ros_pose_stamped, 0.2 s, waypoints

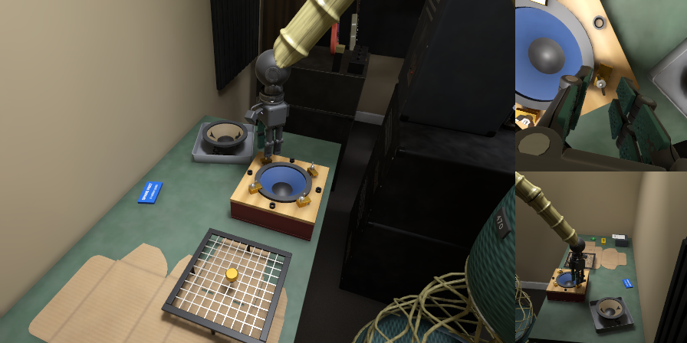R 717 -167 149, -1 -1 -100, 74 -67 0, 33. Camera 487 487 644, 28 -70 -65, -92 -39 2
pose: {position: {x: 0.7173, y: -0.1669, z: 0.1490}, orientation: {x: 0.913, y: 0.408, z: -0.004, w: 0.002}}
gripper: {position: 0.0330}

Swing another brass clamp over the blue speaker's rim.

pose: {position: {x: 0.7175, y: -0.1670, z: 0.1398}, orientation: {x: 0.913, y: 0.408, z: -0.004, w: 0.002}}
